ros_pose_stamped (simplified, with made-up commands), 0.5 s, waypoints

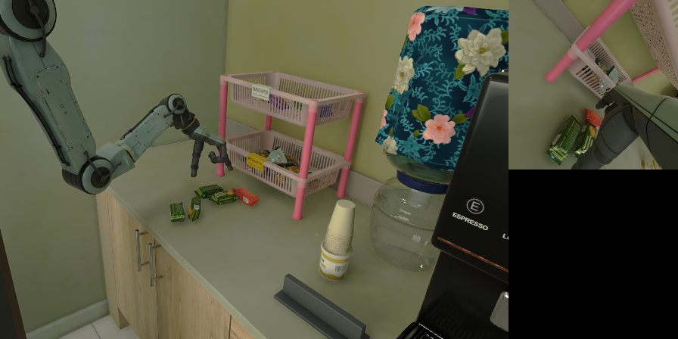R 612 -71 103, -10 -24 -97, 89 -45 2, 83, tips 20 -13 147, 20 126 148, 8 52 90, -14 49 80. Base. Camera -292 -818 632, 77 49 -40, 56 -82 8
pose: {position: {x: 0.6123, y: -0.0708, z: 0.1030}, orientation: {x: 0.844, y: 0.520, z: -0.106, w: 0.079}}
gripper: {position: 0.0825}
thumb: {thumb_x: 0.0197, thumb_y: -0.0127, thumb_z: 0.1474}
index: {index_x: 0.0199, index_y: 0.1255, index_z: 0.1482}
middle: {middle_x: 0.0082, middle_y: 0.0523, middle_z: 0.0899}
ring: {ring_x: -0.0135, ring_y: 0.0485, ring_z: 0.0801}
base: {forward: 0.0000, left: 0.0000, turn_left: 0.000}

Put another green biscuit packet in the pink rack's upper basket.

pose: {position: {x: 0.6094, y: -0.0654, z: 0.0183}, orientation: {x: 0.849, y: 0.513, z: -0.108, w: 0.068}}
gripper: {position: 0.0823}
thumb: {thumb_x: 0.0197, thumb_y: -0.0130, thumb_z: 0.1480}
index: {index_x: 0.0200, index_y: 0.1262, index_z: 0.1484}
middle: {middle_x: 0.0082, middle_y: 0.0523, middle_z: 0.0894}
ring: {ring_x: -0.0135, ring_y: 0.0484, ring_z: 0.0795}
